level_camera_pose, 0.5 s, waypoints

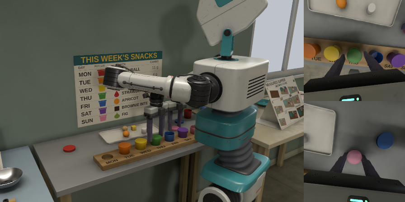R 148 619 1469, -1 100 0, 83 0 55, 58. L 31 568 1229, 0 100 0, 66 0 75, 75. Base. Camera 633, 1 30 95, 100 -2 0
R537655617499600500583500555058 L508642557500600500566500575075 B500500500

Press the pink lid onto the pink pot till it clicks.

R537650617500600500583500555048 L505637560500600500566500575051 B499500500
